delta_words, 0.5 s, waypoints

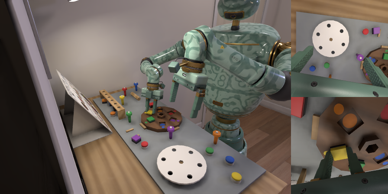R 2 499 830, -14 96 -24, 87 1 -49, 31. L 109 295 513, -21 97 -9, -42 0 91, 110. Base. Camera 550, -2 45 89, 100 5 0

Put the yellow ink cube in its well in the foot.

R right 0 tipaway 0 open 17 L down 1 B500500500
